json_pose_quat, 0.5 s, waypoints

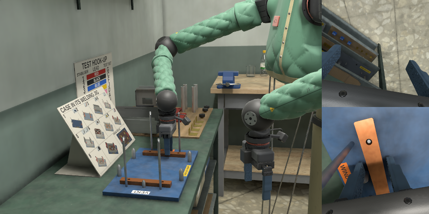R 610 -42 42, -1 0 -100, 41 91 0, 38. L 453 457 101, 0 0 -100, 0 100 0, 110. Base. Camera 871 1358 583, -16 -96 -24, -98 18 -4
{"right": {"position": [0.610, -0.042, 0.042], "rotation": [0.003, -0.210, -0.978, 0.002], "gripper": 0.038}, "left": {"position": [0.453, 0.457, 0.101], "rotation": [0.001, 0.000, -1.000, 0.000], "gripper": 0.110}, "base": [0.000, 0.000, 0.000]}

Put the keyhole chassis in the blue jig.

{"right": {"position": [0.619, -0.064, 0.180]}, "left": {"rotation": [0.001, 0.000, -1.000, -0.001]}}
